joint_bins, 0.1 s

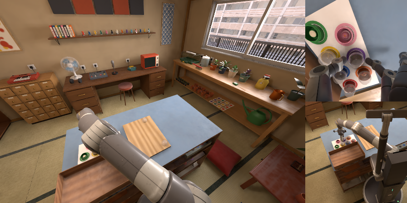R joints -49 63 -23 60 3 71 21, 636 429 64, 2 -1 -100, 97 -26 2, 53, tips 0 -39 176, 30 121 160, 0 37 178, -30 121 160. Torso joints 790. Base. Camera 24 135 853, 77 -20 -61, -25 -97 0

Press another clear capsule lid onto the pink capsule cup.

128 128 128 128 128 128 128 91 128 128 128 128 129 128 128 128 128 128 128 128 128 128 128 128
